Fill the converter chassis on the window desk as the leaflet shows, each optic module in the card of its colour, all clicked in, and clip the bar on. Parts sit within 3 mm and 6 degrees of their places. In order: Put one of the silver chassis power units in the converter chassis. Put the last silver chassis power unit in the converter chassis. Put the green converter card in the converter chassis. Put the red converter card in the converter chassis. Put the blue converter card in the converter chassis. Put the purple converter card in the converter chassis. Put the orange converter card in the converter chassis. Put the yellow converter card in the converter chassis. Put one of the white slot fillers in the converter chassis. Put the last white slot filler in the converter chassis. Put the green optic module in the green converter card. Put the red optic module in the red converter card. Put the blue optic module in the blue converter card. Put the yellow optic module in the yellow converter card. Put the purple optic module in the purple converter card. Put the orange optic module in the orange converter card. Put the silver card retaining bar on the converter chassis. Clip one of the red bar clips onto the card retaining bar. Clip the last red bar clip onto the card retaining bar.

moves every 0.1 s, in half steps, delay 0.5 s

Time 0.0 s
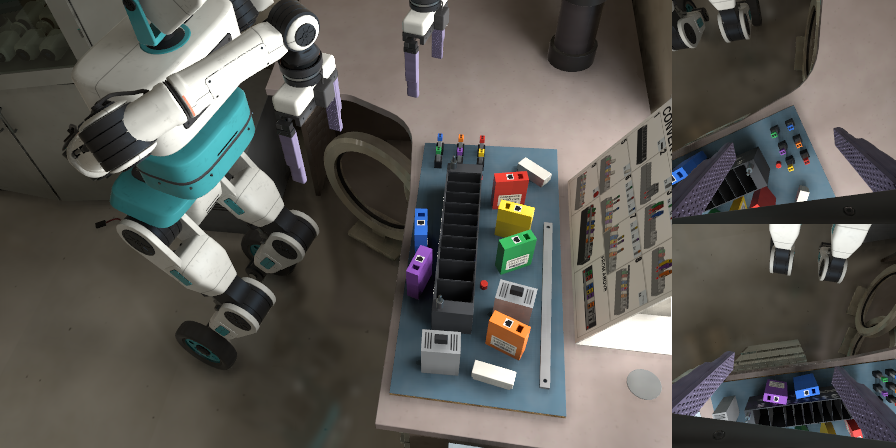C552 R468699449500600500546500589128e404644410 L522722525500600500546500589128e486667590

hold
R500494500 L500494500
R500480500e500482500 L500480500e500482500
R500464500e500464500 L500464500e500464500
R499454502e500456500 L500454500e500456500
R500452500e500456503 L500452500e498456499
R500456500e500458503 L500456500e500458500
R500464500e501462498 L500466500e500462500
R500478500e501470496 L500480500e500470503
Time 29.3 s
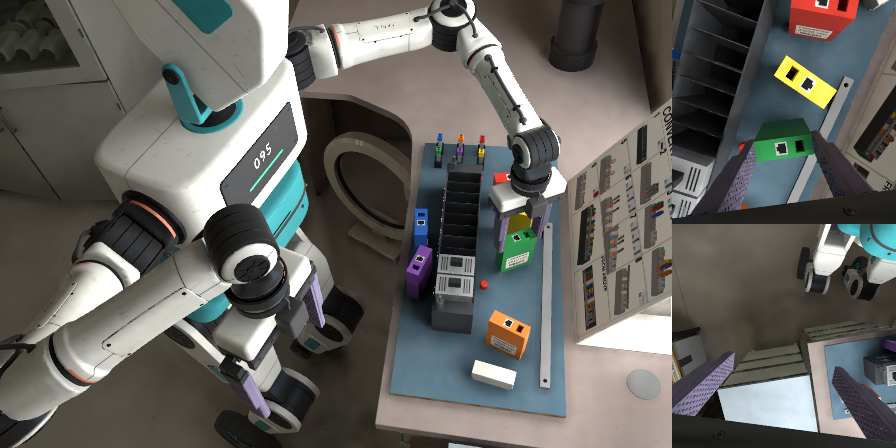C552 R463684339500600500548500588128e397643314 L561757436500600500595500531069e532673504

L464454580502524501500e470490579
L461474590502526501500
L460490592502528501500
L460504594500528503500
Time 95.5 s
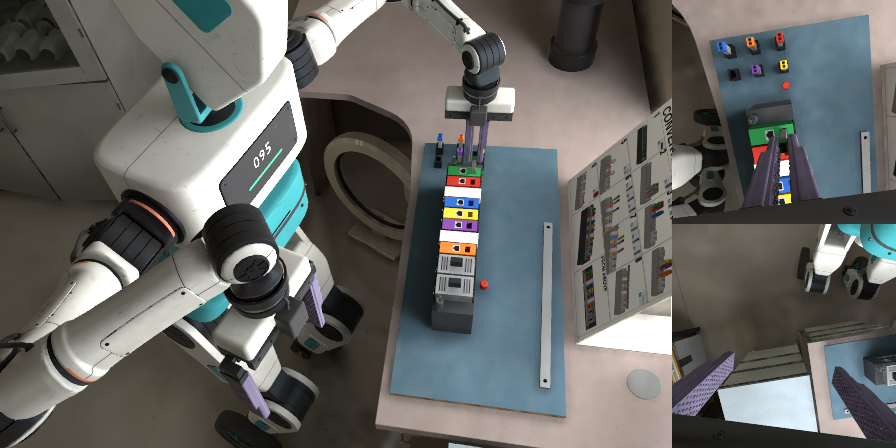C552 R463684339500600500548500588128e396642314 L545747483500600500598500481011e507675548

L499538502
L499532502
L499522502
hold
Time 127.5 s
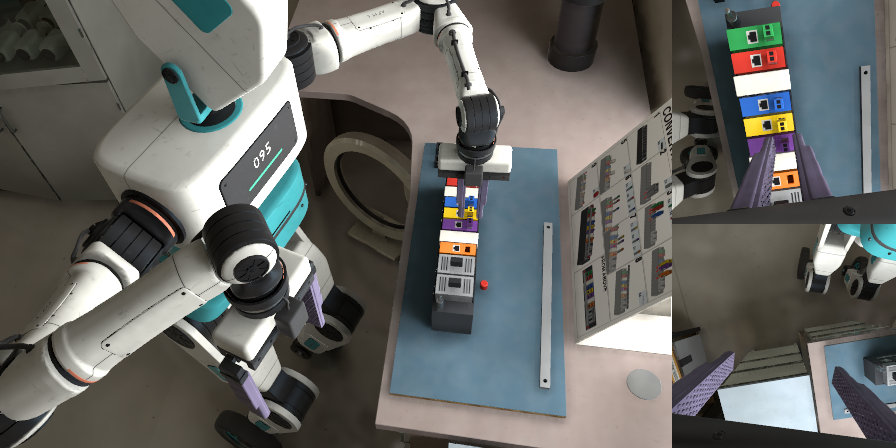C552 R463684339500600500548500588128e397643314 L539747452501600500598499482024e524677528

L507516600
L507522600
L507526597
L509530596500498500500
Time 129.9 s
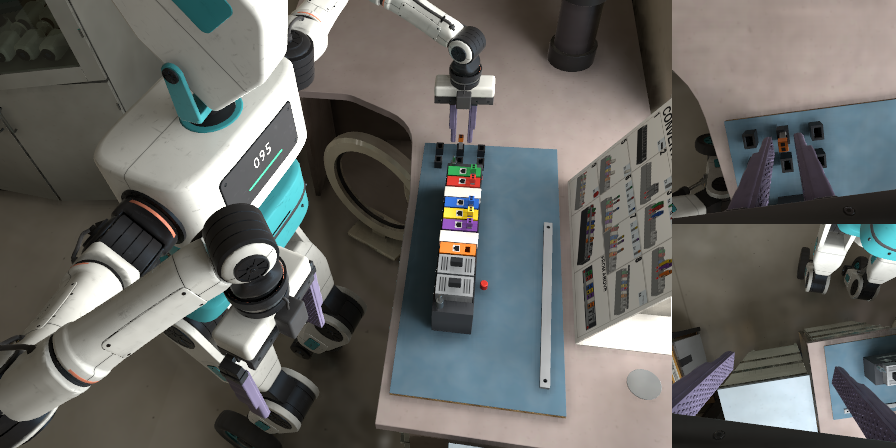C552 R463684339500600500548500588128e397643314 L544770522500600500599500483027e485677562

hold
hold
hold
hold
hold
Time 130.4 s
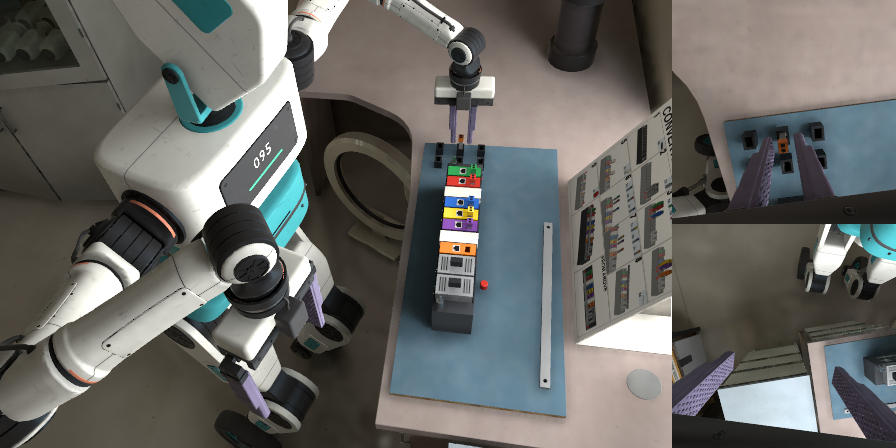C552 R463684339500600500548500588128e397643314 L544771522500600500599500483011e485677561

L498478499
L500454497
L499428486
L497412472
L496412455
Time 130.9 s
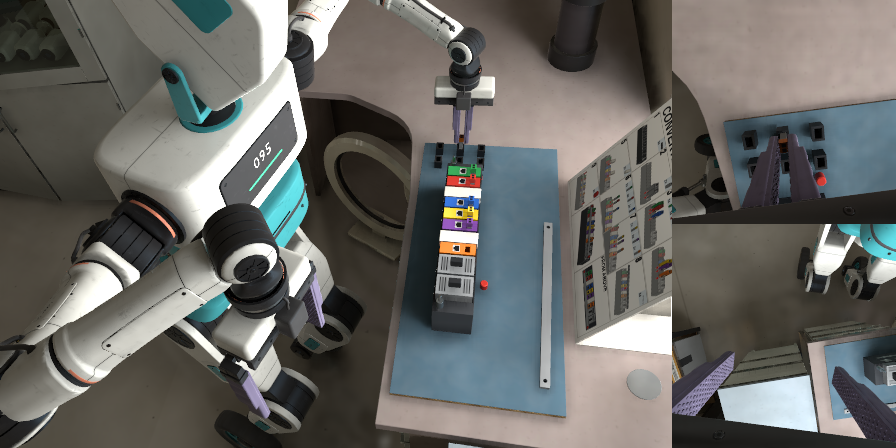C552 R463684339500600500548500588128e397643314 L544771522500600500599500483011e485677561

L493418437
L493430421
L492440413
L490452406
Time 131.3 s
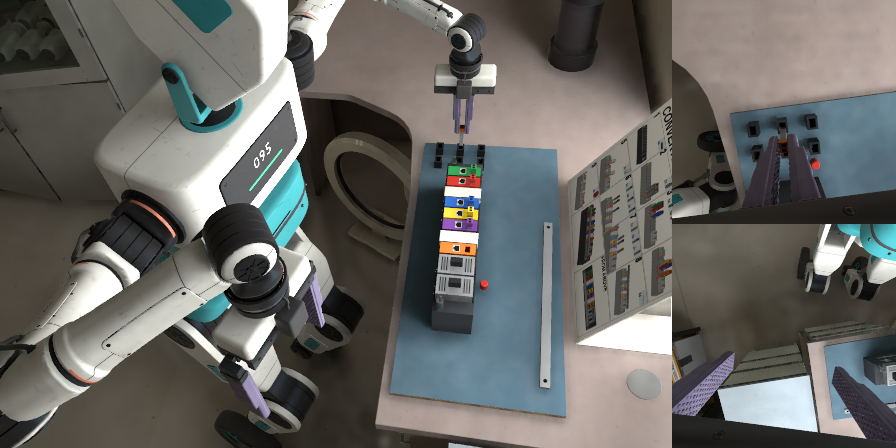C552 R463684339500600500548500588128e397643314 L543756519501600499599499483011e483676562

L491460401
L491468399e573492447
Re497496500 L492476397e576486441
L492484394e572488435
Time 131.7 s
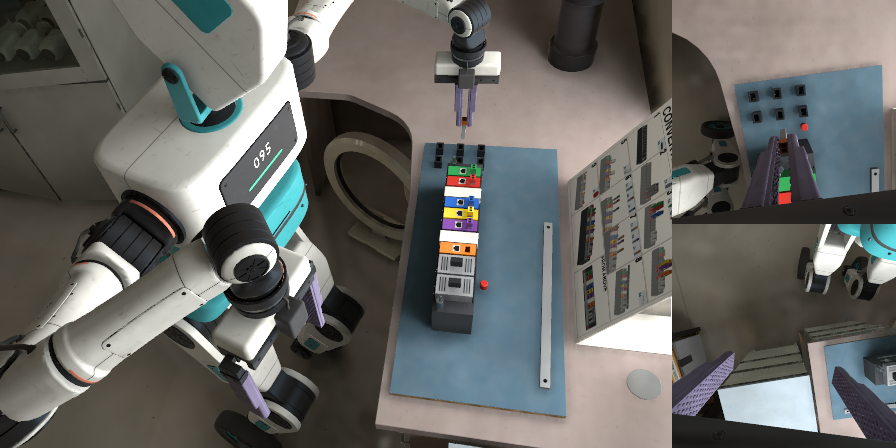C552 R462684339500600500548500588128e397643314 L542742505501600500599499483011e488677560

L492488394500502500500e570486426
L489494394
L490500393
L490510393
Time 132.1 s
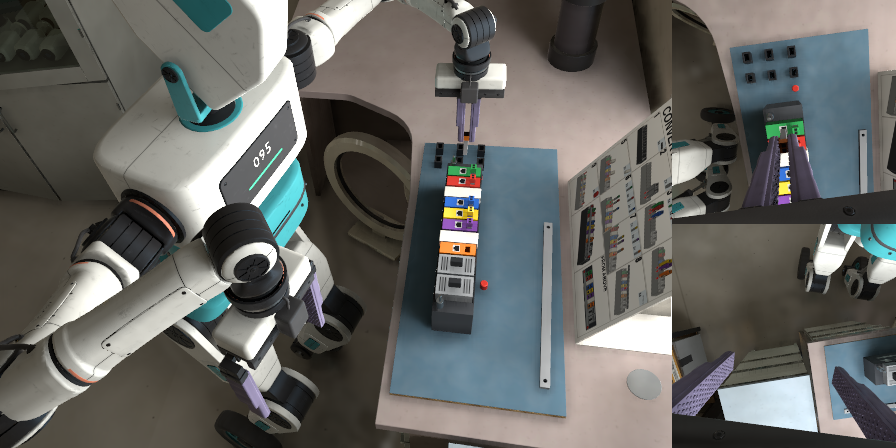C552 R463684339500600500548500588128e397642314 L540733480500600500599500483011e508675547

L491518396
L491530401
L492542413e526508425
L495546441
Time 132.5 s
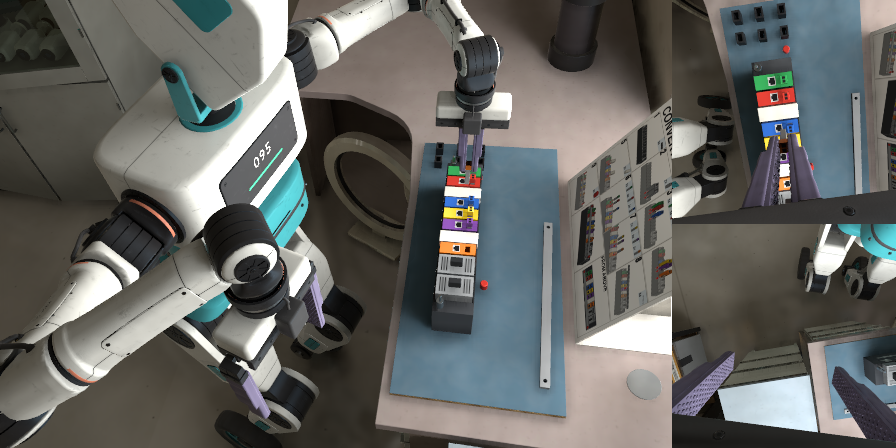C552 R463684339500600500548500588128e397642314 L538731457500600501598500482011e523673529

L499542470
L501526490
hold
L500500500
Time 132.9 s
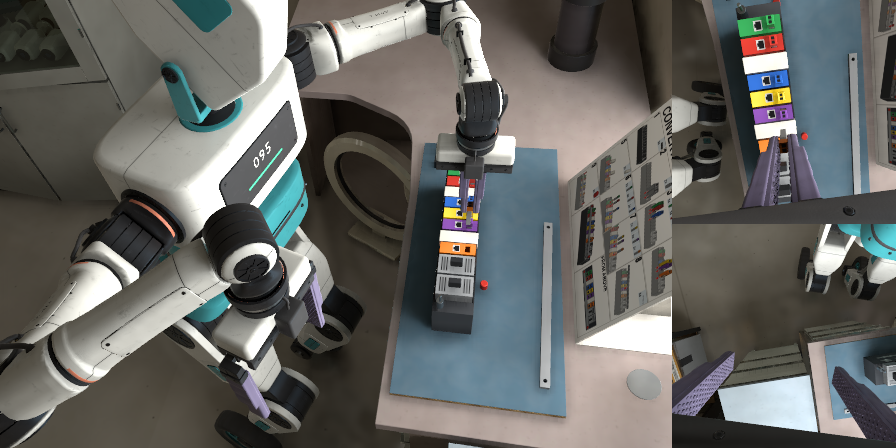C552 R463684339500600500548500588128e397642314 L536738435500600501598500482011e531674509

hold
L500502500
L500508500500502500500
L500518500
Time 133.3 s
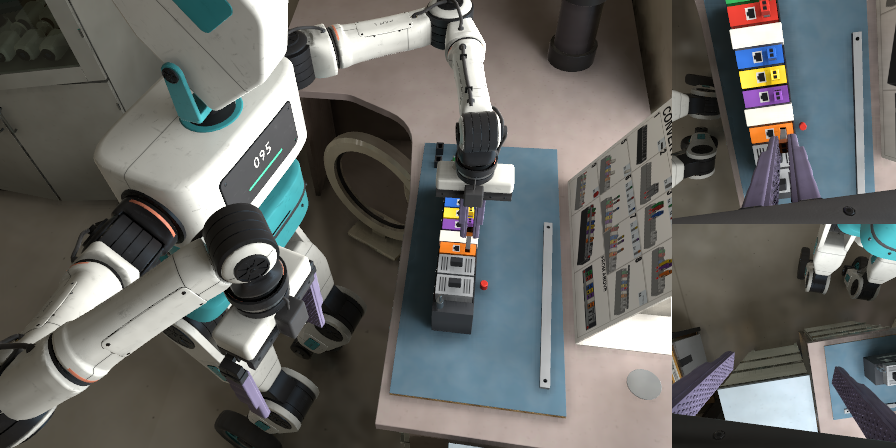C552 R463684339500600500548500588128e397643314 L536743431500600500598500482011e532676506

L500524500
L500526500
L500528500
L500532500
L500532500
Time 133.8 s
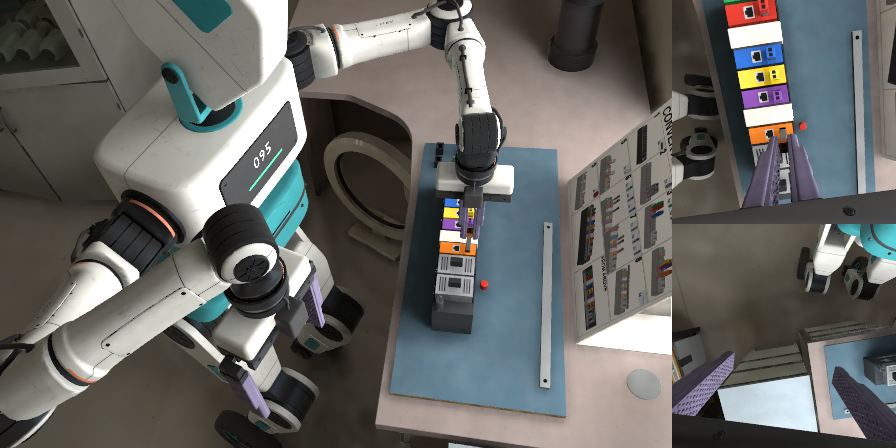C552 R463684339500600500548500588128e397643314 L536745431500600500598500482011e532676506

L500532500
L500538500
L502536501
L500522500
